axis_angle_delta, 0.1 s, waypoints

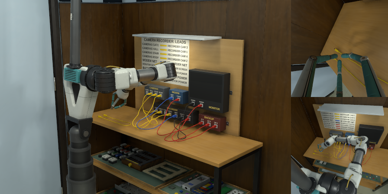R 473 291 85, 5 70 -71, -5 -71 -70, 15, tips 0 -14 199, 12 6 199, -12 7 199. Base. Camera -1025 -1635 717, 66 71 -23, 73 -68 -1

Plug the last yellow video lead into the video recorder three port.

position: -0.7 2.4 -2.9; rotation: 0.14 -0.07 0.99 3.2; thumb: 0.0 0.0 0.0; index: 0.0 -0.1 0.0; middle: -0.1 -0.1 0.0
base: 0.0 0.0 0.0
